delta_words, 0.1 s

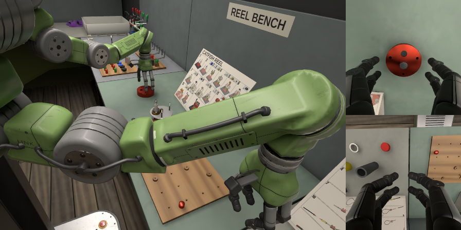R 179 386 226, 0 100 0, -43 0 90, 20, tips 18 -18 146, 18 18 146, -18 18 147, -18 -18 146. L -125 524 1043, 0 100 0, -43 0 90, 106, tips 18 61 147, 18 -61 147, -18 -61 147, -18 61 147. Base. Camera 588, 3 57 82, 100 -6 0

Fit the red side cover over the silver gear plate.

R right 0 close 1t500500500i500500500m500500500r500500500 L down 25 away 1 close 1t500500499i500500499m500500499r500500499 B500500500
